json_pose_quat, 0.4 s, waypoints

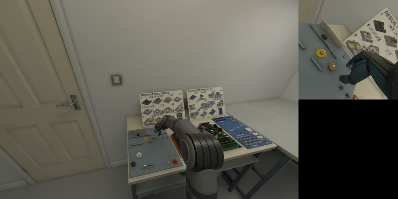R 565 -24 61, 0 0 -100, 99 17 0, 20, tips 12 17 105, 13 62 105, 5 37 62. Base. Camera 30 142 629, 87 -16 -46, -18 -98 0
{"arm": {"position": [0.565, -0.024, 0.061], "rotation": [0.000, -0.645, -0.764, 0.002], "gripper": 0.020, "thumb": [0.012, 0.017, 0.105], "index": [0.013, 0.062, 0.105], "middle": [0.005, 0.037, 0.062]}, "base": [0.000, 0.000, 0.000]}

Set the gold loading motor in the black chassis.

{"arm": {"position": [0.569, -0.002, 0.054], "rotation": [0.001, -0.635, -0.773, 0.002], "thumb": [0.012, 0.017, 0.104], "middle": [0.005, 0.037, 0.063]}}
